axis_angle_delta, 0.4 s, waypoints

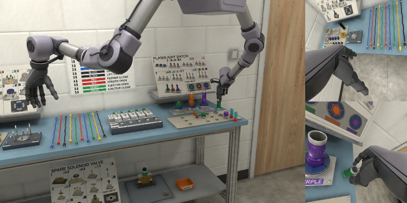R 216 -623 927, 0 1 -100, 50 -87 -1, 21, tips 15 20 124, 22 69 126, 5 44 74, -11 40 66, -27 38 59. L 492 451 1140, -37 -5 -93, -93 -7 37, 96, tips 15 12 123, 26 -105 124, 5 -106 125, -16 -106 122, -40 -102 103. Base. Camera -441 945 1402, 60 -75 -28, -79 -61 -3

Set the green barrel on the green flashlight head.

right position: 0.0 0.0 -0.9; rotation: -0.48 -0.56 -0.68 0.1; gripper: 0.0; thumb: 0.0 0.8 0.0; index: -0.1 -1.1 -0.1; middle: 0.0 0.0 0.0; ring: 0.0 0.0 0.0; little: 0.0 0.0 0.0
left position: 0.0 0.0 0.0
base: 0.0 0.0 0.0
